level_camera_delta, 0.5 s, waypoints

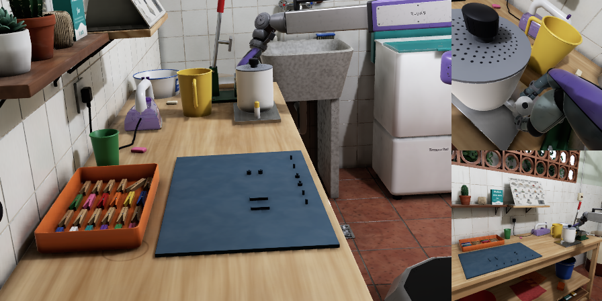R 73 436 1997, 22 95 -21, -96 18 -22, 35, tips 13 21 122, 25 69 124, 6 74 123, -8 30 73, -17 30 63. Base. Camera 513, -2 32 95, 100 6 0

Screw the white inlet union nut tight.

R500499501499529500479t503524493i497485497m500489497r499501501l500500502 B500500500
